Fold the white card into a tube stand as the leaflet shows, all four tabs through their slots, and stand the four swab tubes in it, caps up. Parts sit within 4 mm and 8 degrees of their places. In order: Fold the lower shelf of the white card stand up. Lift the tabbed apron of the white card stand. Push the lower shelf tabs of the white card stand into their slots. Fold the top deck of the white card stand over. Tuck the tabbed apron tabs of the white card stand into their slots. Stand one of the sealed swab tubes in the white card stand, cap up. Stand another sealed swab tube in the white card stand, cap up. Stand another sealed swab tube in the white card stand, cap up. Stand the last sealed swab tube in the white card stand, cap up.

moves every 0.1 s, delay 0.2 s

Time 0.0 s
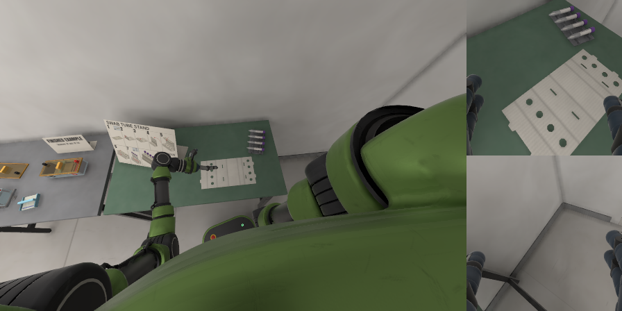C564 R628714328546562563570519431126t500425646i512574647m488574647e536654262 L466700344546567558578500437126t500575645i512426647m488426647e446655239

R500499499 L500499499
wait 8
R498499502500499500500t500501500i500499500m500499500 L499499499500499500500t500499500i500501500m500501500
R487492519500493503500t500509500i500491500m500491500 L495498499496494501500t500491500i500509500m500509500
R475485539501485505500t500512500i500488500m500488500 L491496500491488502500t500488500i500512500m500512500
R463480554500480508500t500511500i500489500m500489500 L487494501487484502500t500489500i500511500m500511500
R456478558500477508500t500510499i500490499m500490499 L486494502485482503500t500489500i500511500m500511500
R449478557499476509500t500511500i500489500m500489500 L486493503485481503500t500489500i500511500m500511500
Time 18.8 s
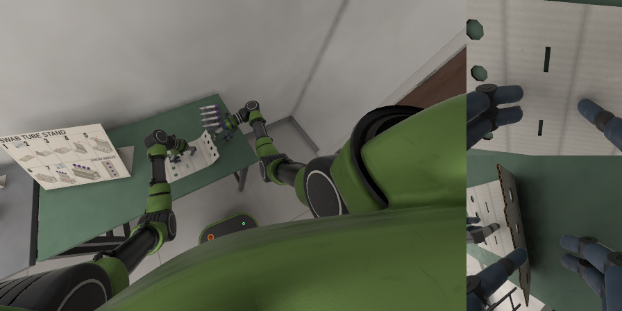C564 R486694372444578473570563534035t500473645i512526646m488526647e544644309 L436704347495600498590505543053t500542635i512472630m488472630e442650256

R488511494 L467509483500500500500
R489507494 L482514490t500497499
R491503494 L494518496
R491500494 L499518498
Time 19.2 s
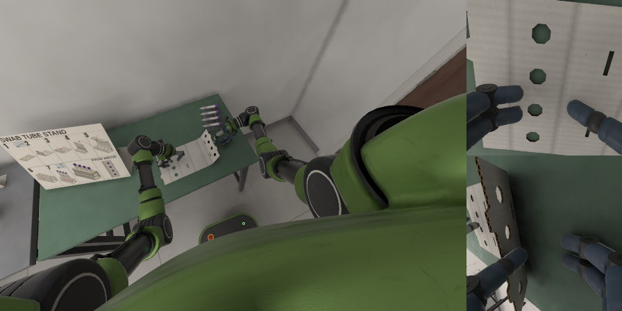C564 R484700371440574471567567532036t500473645i512526646m488526647e544643312 L422704341498600499590503544041t500530630i512472630m488472630e439651253

R486498492 L500513499
R480497489
R475498487
R473499487t500499501 Lt500503504
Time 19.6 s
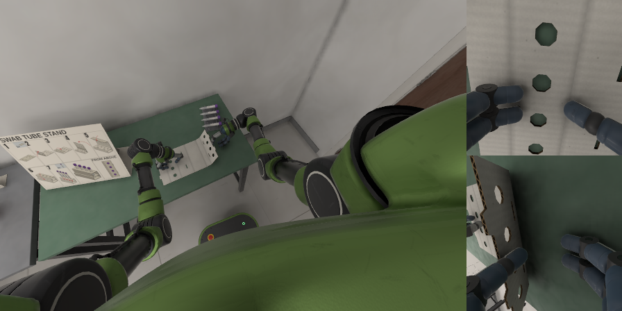C564 R480700370440574471567567533036t500473645i512526646m488526647e542644311 L420708340497600499590503544038t500527627i512472630m488472630e437651253

R474499488 Lt500504504i500500501m500500501
R475500488 Lt500504505
R475500488t500499500 Lt500505505
R475500488500500499500 Lt500505505
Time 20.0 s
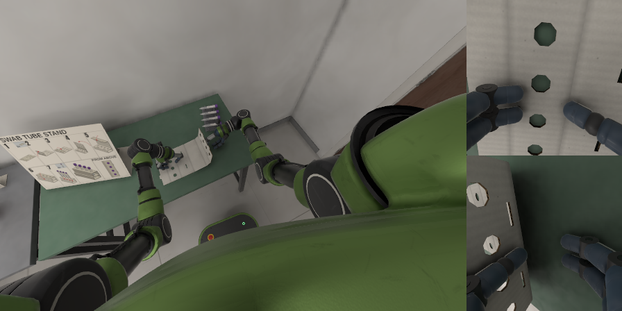C564 R472700366440574471567567533036t500473646i512526646m488526647e539645309 L420709341498600499590502544037t500527627i512472630m488472630e437651253

R476500488501500497500t500494501 Lt500506505
R477500488502500494500t500490503
R478500489504500491500t500488503 Lt500507506
R481499490505500489500t500488503 Lt500508506
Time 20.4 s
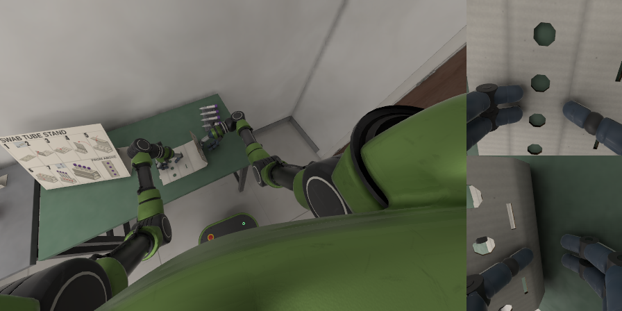C564 R465699363440575471567566533029t500480643i512526646m488526647e537646306 L420708341498600499590502544037t500526628i512472631m488472631e437651254

R486499493505500491500t500490502 Lt500508506
Lt500508506
Lt500508506
Rt500498500
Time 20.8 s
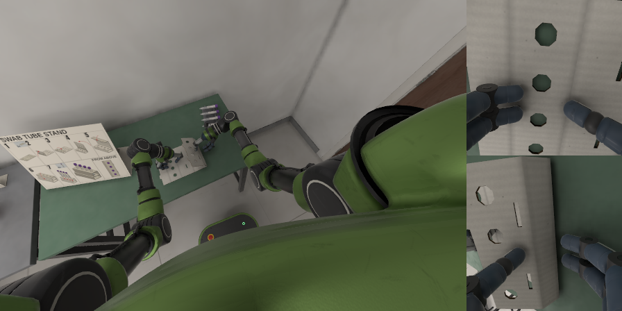C564 R460699360447581474573559535038t500471646i512526646m488526647e535647303 L420708341498600500590502543038t500527629i512472631m488472631e437651254

Rt500499500 Lt500509506
Rt500501500 Lt500509505
R497502498501500498500t500502500
R493505497502500494500t500502500
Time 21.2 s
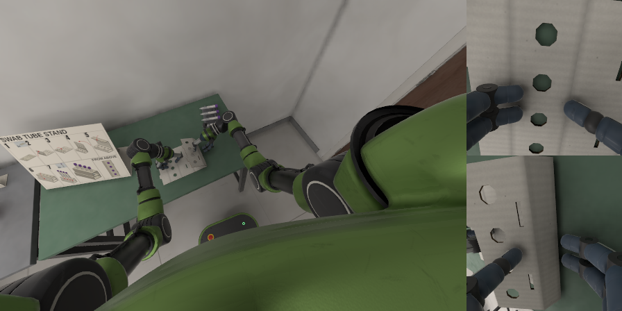C564 R459699360450583476574556536041t500467646i512526646m488526647e535647303 L420708341499600500590501543038t500527629i512472631m488472631e437651254

R491507496504500491500t500502500 Lt500510505
R492507496506500488500t500502500
R494506497507500486500
R496506498507500485500t500502499 Lt500510505
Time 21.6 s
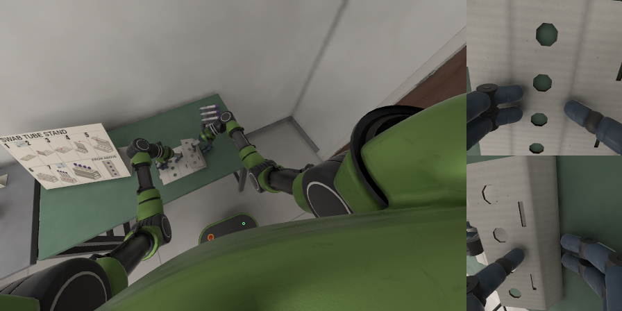C564 R458700359452585477576553537039t500470646i512526646m488526647e534647302 L420708341499600500590501543039t500528629i512472631m488472631e437651254

R497506499507500485500t500503499
R497506499506500487500
R497507499505500489500t500505499 Lt500510505
R497508499504500492500
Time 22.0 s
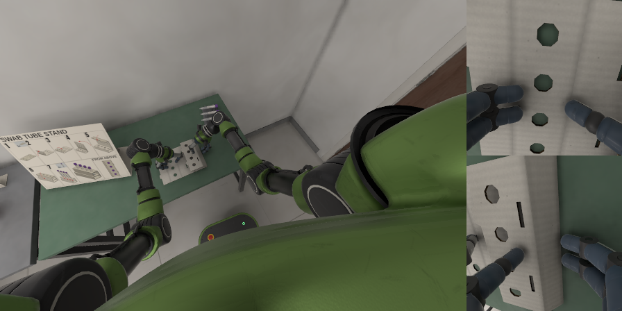C563 R456701359465592483583538541040t500469646i512526646m488526647e532647301 L420708341499600500590501543039t500529629i512472631m488472631e437651254

R497508499503500494500t500506499
R497509498t500506499
R498509499t500506499
R499509499500501499500t500507499
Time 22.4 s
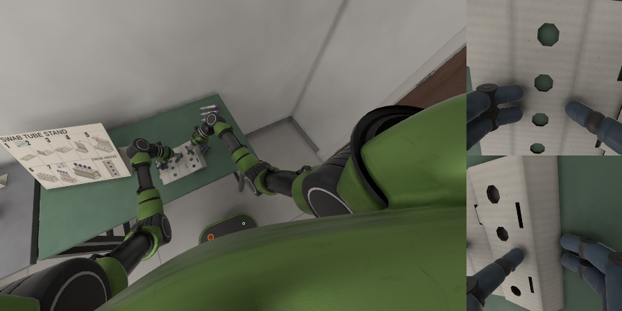C563 R455703358477597489587526543039t500470645i512526646m488526646e530647300 L420708341499600500590501543040t500529629i512472631m488472631e437651254

Rt500507500i500501501m500501501
Rm500502501
Rt500503500m500501501
Rt500505499i500498500m500498500
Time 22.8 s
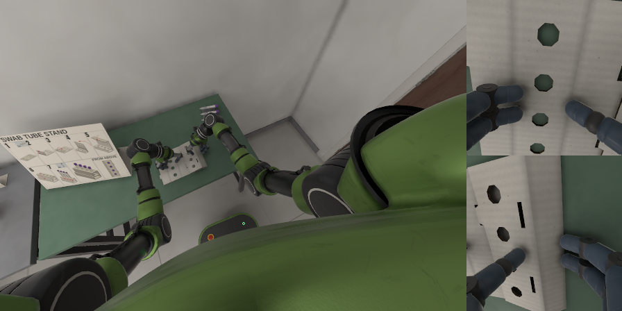C563 R454704358477597489587525542037t500471645i512526646m488525646e529647300 L420708341499600500590501544040t500529629i512472631m488472631e437651255

Ri500497500m500497500 L501510499
Rt500504499i500498500m500498500 L501504499
L500496499
L497490497499500500500
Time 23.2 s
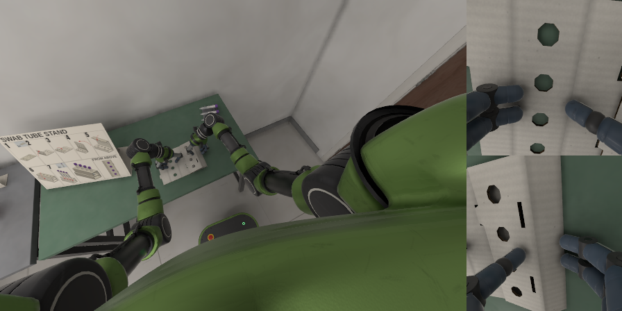C563 R454704358477597490587525542037t500471645i512525646m488525646e529647300 L420708341499600500590501544040t500529629i512472631m488472631e437651255

L492486495501500498500
Rt500507499i500498500m500498500 L478487489502500495500t500500499
L466491483503500494500t500493497
L461498481504500493500t500492496
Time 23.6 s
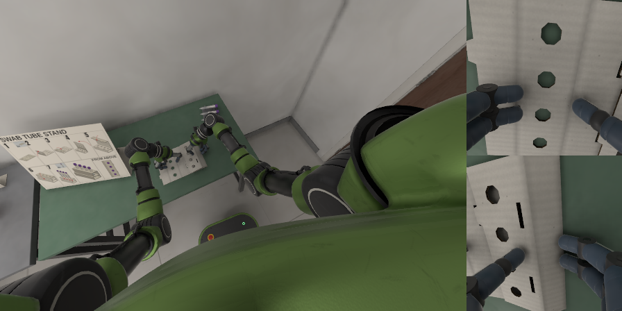C564 R454704357478597489587525542036t500470645i512523646m488523646e530647299 L419705340499600499590501544048t500538634i512472631m488472631e437651253

L465504483504500493500t500494497
L477512488503500494500t500497498
L488519494501500497500
L500517499
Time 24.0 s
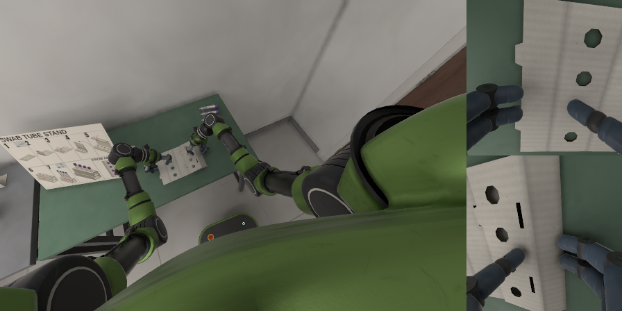C564 R454704358478597489587525542036t500470645i512523646m488523646e530647299 L408704335507600504590492543041t500531631i512472631m488472631e433651251

L507511503
L511505506
L513504506
L512504505
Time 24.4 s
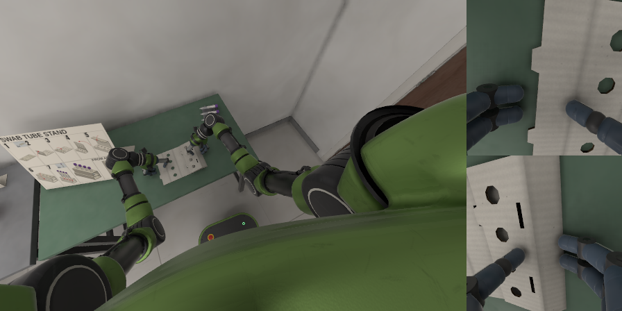C564 R454704358478597489587525542036t500470645i512523646m488523646e530647299 L406708334509599505589489543040t500529630i512472631m488472630e432651251

L510503503
hold
hold
hold
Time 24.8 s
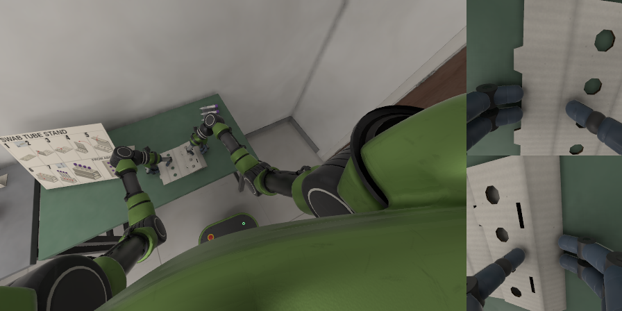C564 R454704358478597489587525542036t500470645i512523646m488523645e530647300 L409709336509600505590490543040t500529630i512472630m488472630e433651252

L505504501
L506504501
L506504501i500502501m500502501
Li500503501m500503501
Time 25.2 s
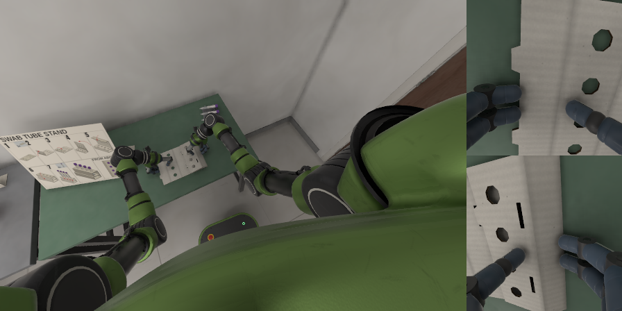C563 R455704358478597489587525542036t500471645i512524646m488524646e530647300 L409708336509600505590490544042t500529630i512470630m488470630e433651252

Li500504501m500504501
Lm500505501
Li500505500
Li500506500m500506501
L505503501
L505500501500500499500i500507500m500507500
L505496501500500500500m500507500
L506492501i500508499
L506488501499500501500m500508499
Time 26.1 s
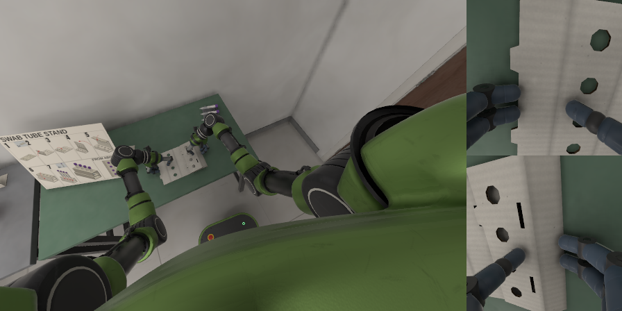C563 R455704358478597489587525542036t500471645i512524646m488524646e530647300 L410708336508600504589491544043t500529630i512470631m488470631e434651252

L507485502498500503500
L508482503498500505500i500509497m500509497
Ri500498500m500498500 L510481504497500506500
Rt500505499 L512481505497500507500i500510496m500510496
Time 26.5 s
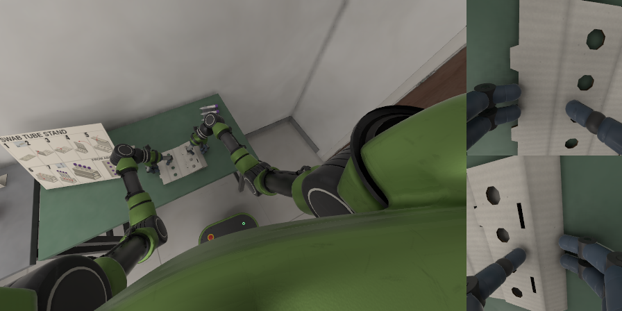C564 R455704358478597490587524542035t500472645i512524646m488524646e530647299 L410705336507600503589492544042t500529630i512470632m488470633e434651252

Ri500498500 L514481506497501506500
L516482507497500506500i500511495m500510495
R500508498 L519482508497500505500m500511495
Rt500505500i500495500m500495500 L518485507498500504500i500511495m500511495
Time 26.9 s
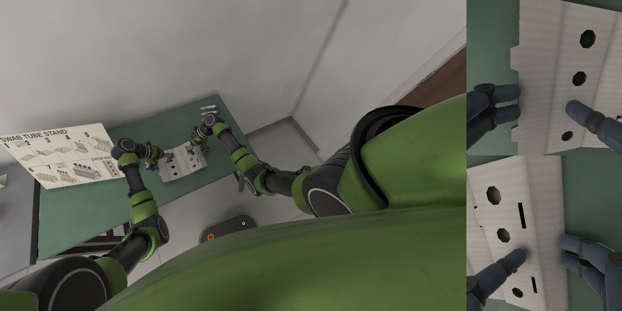C564 R455704358478597490587524542035t500473644i512525646m488525646e530647300 L412699337499600500590501544042t500529630i512470632m488470632e436651253

Rt500506500 L515489506i500511495
Rt500506499m500494500 L505497501501501497500m500511496
Rt500505499m500494500 L493504495504501491500
Rt500504499i500496500m500495500 L481514489507500485500
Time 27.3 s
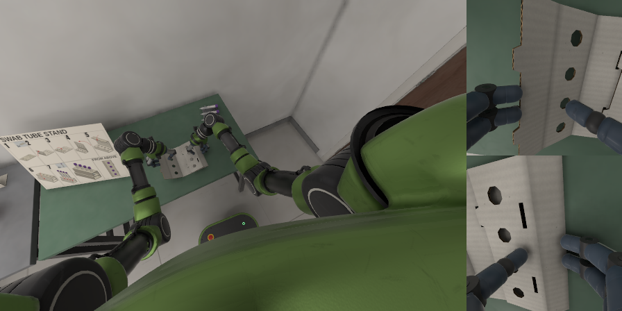C564 R455704358478597490588524542035t500474644i512526646m488526646e530647300 L415694339494600498589507544041t500529630i512471630m488471630e437651254

Rt500503500m500496500 L472525485508500482500i500507499m500507499
Rt500503500i500498500m500497500 L471531485509500481500i500504500m500504500
Rt500503500m500498500 L475531488508500483500i500495503m500495503
Rt500502499 L484526492507500486500i500492503m500492503
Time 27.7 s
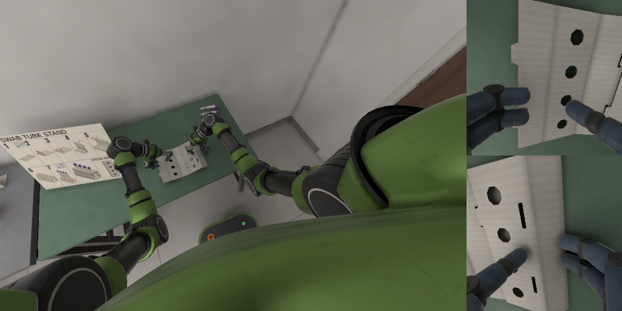C564 R454703358478597490587524542035t500473645i512525646m488525646e530647299 L411696336507600503590493544032t500529630i512480627m488480627e434651252

Ri500499500 L492519496506500489500
Rt500502500m500499501 L498512499504499492500i500495501m500495501
Rt500504499i500498500m500498500
Rt500506499i500496500m500496500
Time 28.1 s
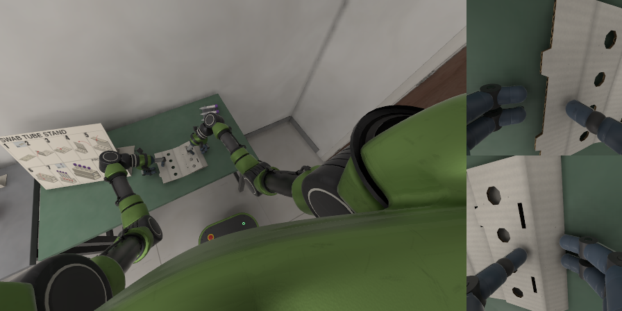C564 R455704358478597490587524542035t500473645i512525646m488525645e530647299 L405705333523597511587475542037t500529630i512476630m488476630e429650251

L500501500501500500500
Rt500507499
hold
hold
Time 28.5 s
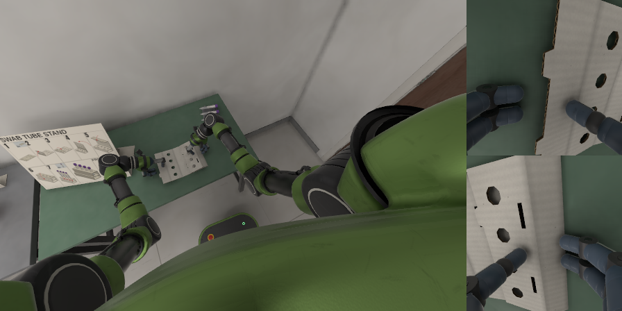C564 R454704358478597490587524542035t500472644i512525645m488525645e530647299 L405707333528595514585469542040t500529630i512472630m488473630e428650251

L502502501501500497500t500496500i500504501m500504501
L505502503502500495500t500495500
L510502505503500493500t500495500i500505500m500505500
Rt500505499i500496500 L513502506503500494500t500499500i500501500m500501500
Rm500496500 L516503507502500495500t500496498i500503499m500503499
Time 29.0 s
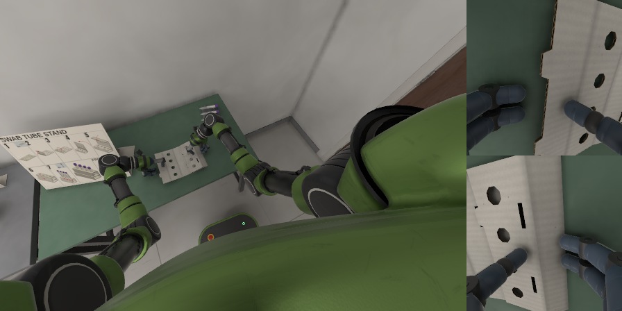C564 R454704358478597490587524542035t500473645i512525645m488525645e530647299 L405707334529595515585468542037t500528630i512474630m488474630e428650252

Ri500497500 L516503506501500498500t500492496i500506498m500506498
Rm500497500 L515505505497500504500t500490495i500508497m500508497
Rt500504500 L512506504494500510500m500507498
L508505503492500516500t500504503i500498502m500497502
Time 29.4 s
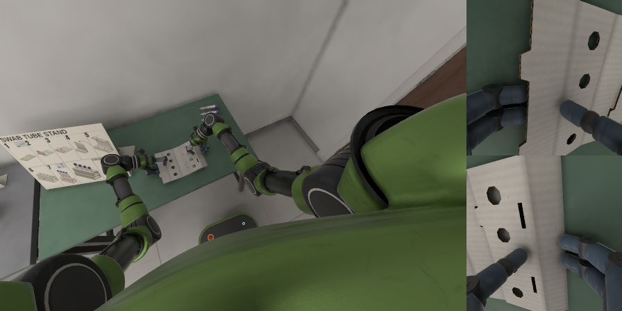C564 R454704358478597490587524542034t500473644i512525646m488525645e530647300 L410707336533593517583463541026t500522628i512478629m488478629e429650252

L505504501491500519500t500508505i500495503m500495503
L503502501490500521500t500510507i500495503m500495503
Rt500503499 L502502500489500522500t500508506
Ri500498500m500498500 L501502500489500522500t500508506
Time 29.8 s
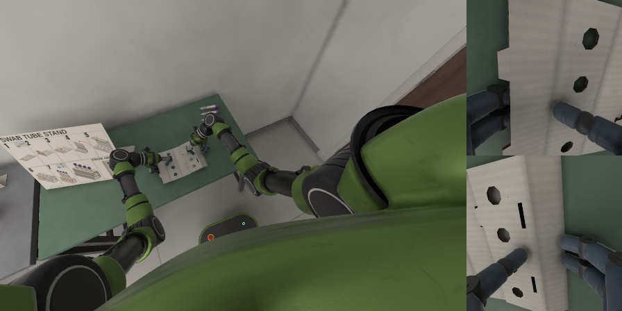C564 R454704358478597490587524542034t500473645i512525646m488525645e530647300 L412708337519598510588478543021t500518626i512479630m488479630e432651252

L501502500490500521500t500509506i500501499
L500502499490500521500t500510507i500502499
Rt500505499i500497500m500497500 L500503499490500520500t500511507i500503498m500502498
Rm500496500 L500503499492500515500t500512508
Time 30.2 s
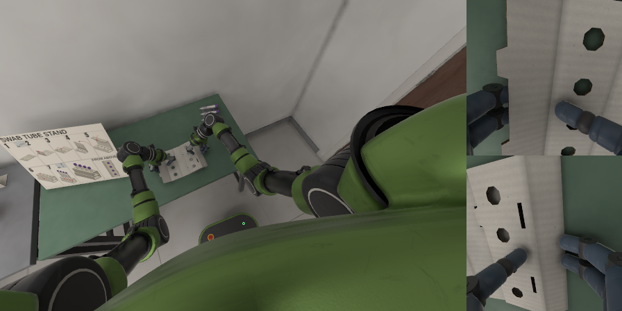C564 R454704358478597490587524542035t500473644i512524645m488525645e529647300 L412708337496600499590504544025t500518626i512476633m488476633e436651253

Rt500506499i500496500 Lt500512508i500503497m500503497
Lt500512508i500504497
Lt500513507i500504496m500504496
hold
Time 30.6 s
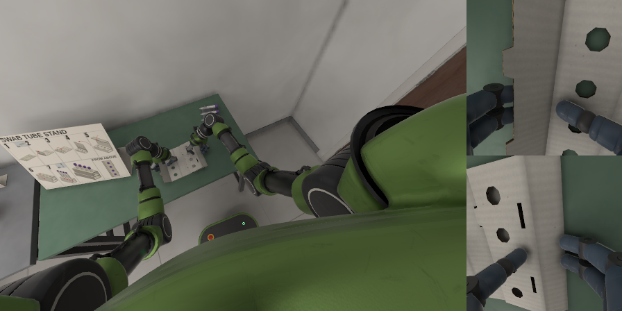C564 R454704358478597490587524542035t500473644i512524645m488525645e529647300 L411707337480598490588522543026t500520628i512477633m488476633e438651254

hold
Lt500513506m500503497
Lt500514506i500503497m500503497
hold
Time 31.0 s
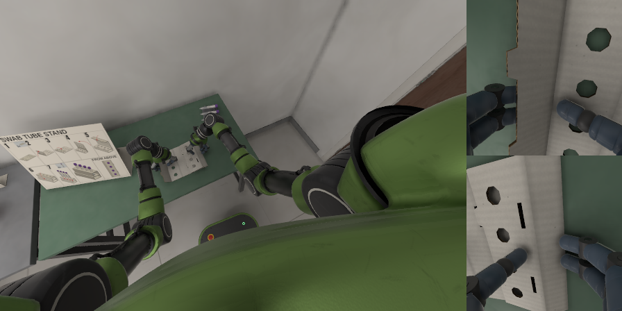C564 R454704358478597490587524542034t500473644i512524645m488525645e529647300 L411707337479597490587523543025t500521629i512478631m488478631e438651254

L502503500497500505500i500503497m500503498
L504502501495500509500t500514506m500503498
L506501502494500512500t500515506
L508501503494500513500m500503498
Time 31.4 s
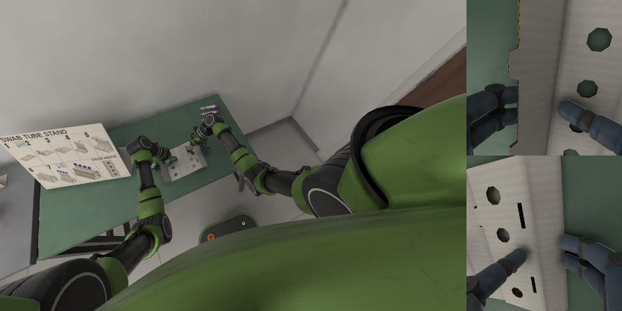C564 R454704358478597490587524542034t500473644i512524645m488525645e529647300 L411707337479597490587523543025t500521629i512479630m488479630e438651255

L510501504495500511500
L512501504496500508500t500516507
L512502505
L512503505t500516506i500504498
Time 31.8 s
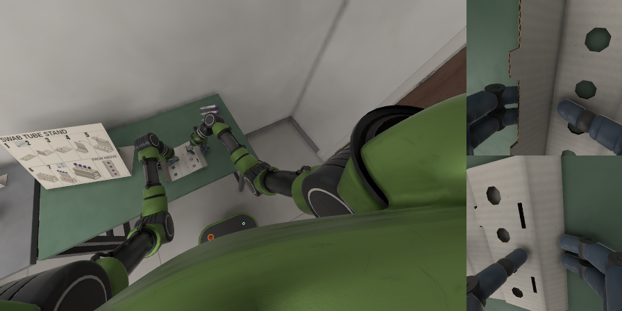C564 R455704358478597490588524542034t500473644i512525645m488525645e530647300 L412706337467593484583536541025t500521629i512479630m488479630e440650256

L513503505
L513504505m500504499
L511504504m500505499
Lt500514504
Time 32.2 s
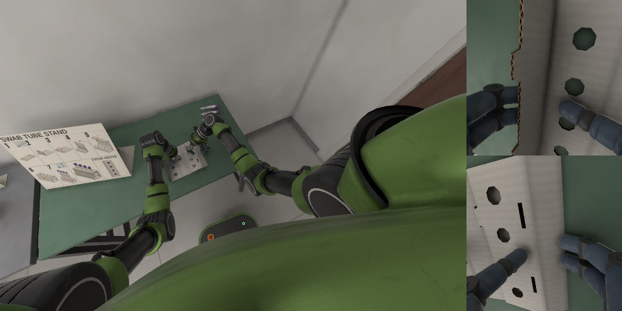C563 R455704358478597490588524542034t500473644i512525645m488525645e530647300 L414706339464592483582540541027t500522630i512478630m488478630e441650258

L506504501500500500500i500505498
Rt500504499i500497500m500497500 L504503500500500498500
L500501499503500493500
L496499496506500486500t500512503
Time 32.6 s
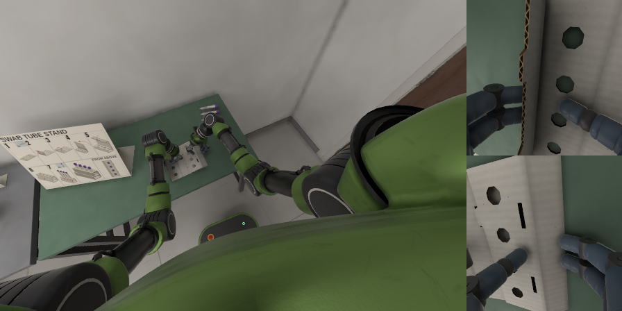C563 R454704358478597490588524542034t500473644i512525645m488525645e530647300 L416706340464592483582540541028t500523631i512478630m488478631e441650258

L491496494509500482500i500505499
Rt500506499i500496500m500496500 L489494493510500479500t500504500i500503499m500503499
L489493493510500479500t500489495m500503499
L489492494511500478500t500479490i500505498m500506497
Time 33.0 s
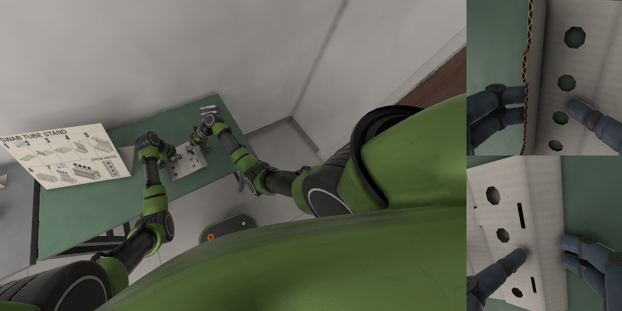C564 R454704358478597490587524542035t500473644i512524645m488525645e530647300 L416705339473595487585530543033t500530632i512479630m488479630e439651256

L492493496511500478500t500476487i500510496m500510495
L494494497511500479500t500499501i500497502m500496502
L496496498508500485500t500507505m500492504
Li500492503m500491504
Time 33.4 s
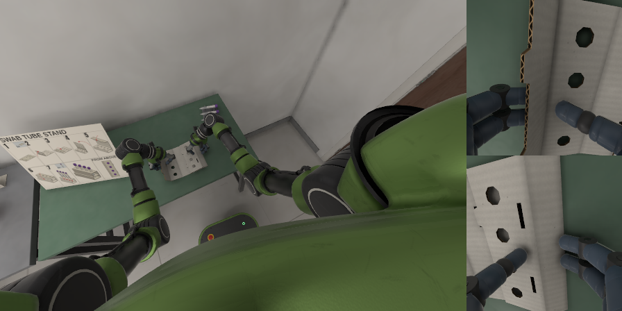C564 R454704358478597490587524542034t500473644i512524645m488524645e530647299 L413703337501600500590499544013t500515625i512485628m488485628e435651252

Ri500497500 Lm500496501
hold
Rt500505499m500497500 L500500500
hold
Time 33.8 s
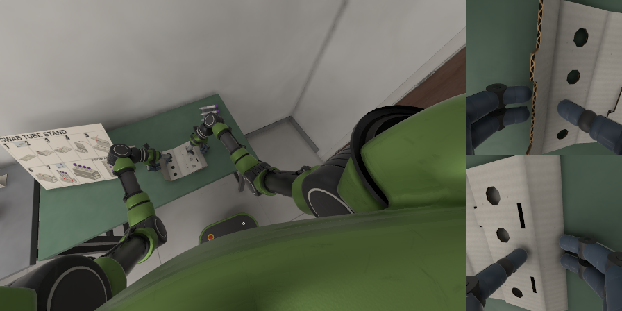C564 R455704358478597490587524542034t500473644i512524645m488524645e530647299 L412702337514599507589485544025t500521629i512480630m488479631e434651251

Lm500501500
hold
hold
L501500500
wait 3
R500507498500499500500 L499497499503500493500t500503500i500497500m500497500
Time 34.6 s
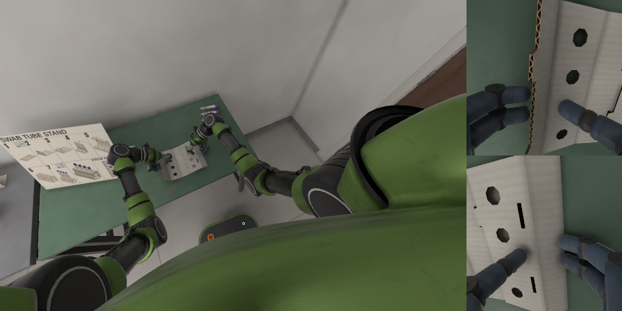C564 R454704358478597490587524542034t500473644i512524645m488525645e530647299 L412702337514599507589485544026t500522630i512479631m488479631e433651251

R501507499500499499500 L498494499507500486500t500512501i500489501m500488501
R501507500 L498493499510500480500t500520512i500481512m500480512
L499493500511500478500t500521515i500477515m500476515
L502494501511501478500t500521513i500476513m500476513
L504494502511500478500t500513506
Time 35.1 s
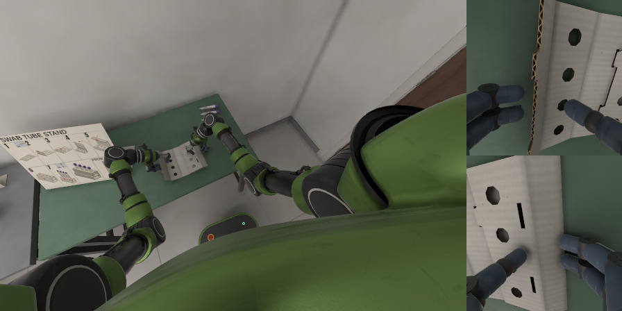C564 R454704358478597490587524543034t500473644i512524645m488524645e529647299 L412700337522597511587475543038t500528630i512473631m488473632e431651251

L507495504510500478500t500509502
L510495505510500478500m500498500
R500507499 L512496506510500478500
L514497507511500479500
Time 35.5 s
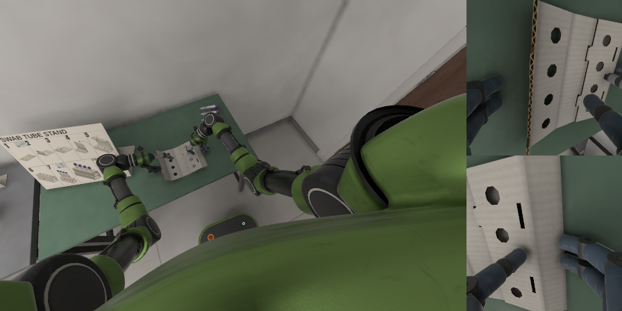C564 R455704358479597490587524543034t500472644i512524645m488524645e530647300 L414698338548584524576446537089t500553645i512446647m488446647e428650252

L515498507510500481500
L517498507508500483500
L518498508506500488500
L519497508503500492500
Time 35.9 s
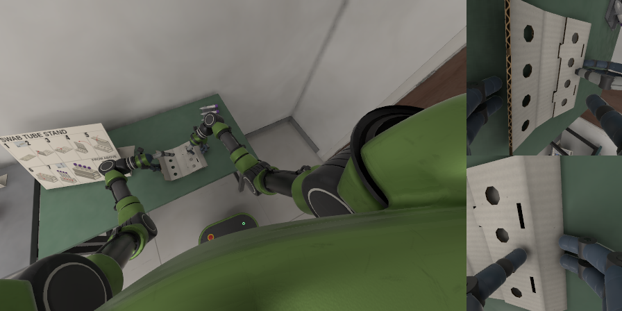C564 R455704358479597490587524543034t500472644i512524645m488524645e529647300 L418696340566567533561426529091t500555646i512447647m488447647e425648254

L517494508m500498500
R501506499499499501500 L516491507
L512486506
R502505500499500502500 L510483505i500501500m500501500
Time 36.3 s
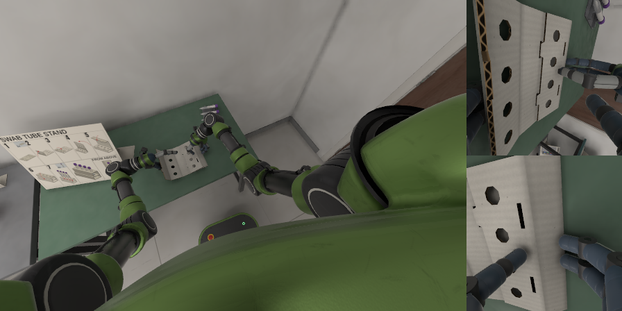C564 R455704358479597490587524543034t500472644i512524645m488524645e530647300 L424695343573558536552418526093t500555646i512445647m488445647e425648255

R502504500498500504500 L510482504i500502500m500502500
R502504500498500505500 L511482504i500504500m500504500
R503504500497500506500t500505500i500496500m500496500 L512482505m500506500
R503504500497500506500 L513482506i500507501m500507501
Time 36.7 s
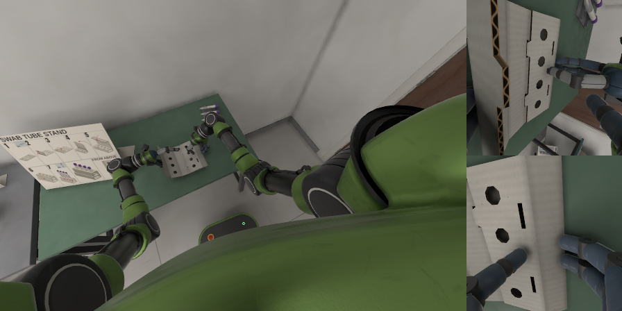C564 R455703358476596488586527543034t500473644i512524646m488524645e530647300 L427690344573558536552418526096t500555646i512441646m488441646e428649254

R503505500496500507500 L515482506i500508501m500508501
R503505500496500507500t500503500i500497499m500496499 L516483507i500510501m500510501
R502506499496500507500t500501501i500498499m500497499 L518484507501500499500i500511501m500511502
R502506499497500506500t500500501m500498499 L519486508i500512502m500512502
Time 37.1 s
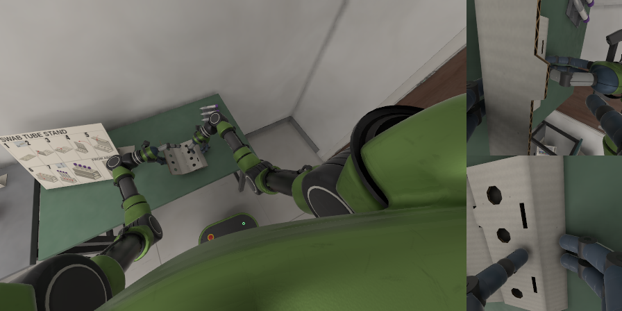C564 R455703359469594485584534542033t500474644i512525646m488525646e532647301 L430685346573558536552419526097t500555646i512440645m488440645e430650253

R502507499498500505500t500498502i500499500m500498500 L519488508502500498500i500512502m500512502
R501507499498500503500m500499500 L518490508502500496500i500513502m500513502
L517492508i500514502m500514502
R500508498499500500500t500496502 L517494507502500495500i500514502m500514502
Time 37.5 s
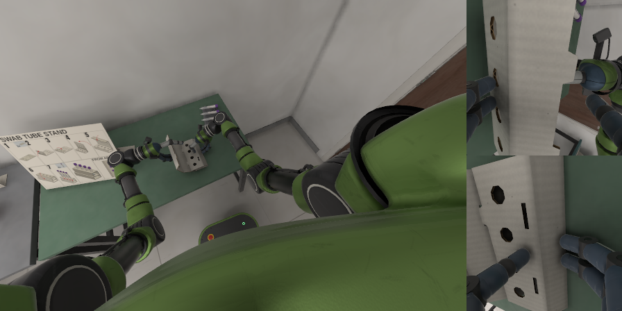C564 R456702359461590481581544540032t500476643i512525646m488525646e533647302 L434680348572559536553419526096t500555646i512441645m488441645e432651252

R500509497499500500500 L517495507i500514502m500514502
R501510497i500502500m500502500 L517496507
R502510497t500496503 L514498506i500512501
R503510498t500496503i500502500 L510500504m500511501
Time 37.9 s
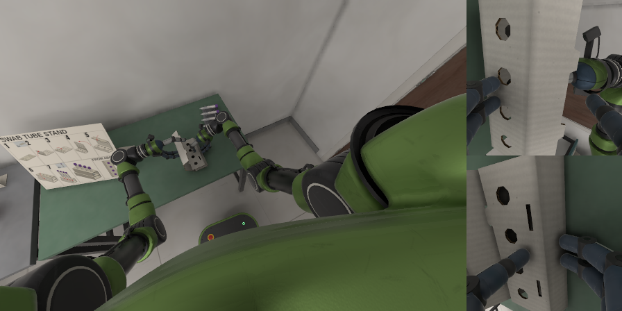C564 R456701360457588479578548539032t500475643i512524646m488525646e533647303 L439677350574556537551417525092t500555646i512445646m488445646e433651252

R503511498t500495504 L506502502
R503511498 L504502501i500509501m500509501
Rt500496503 Li500508501m500508501
Rt500497503 Li500507501m500507501
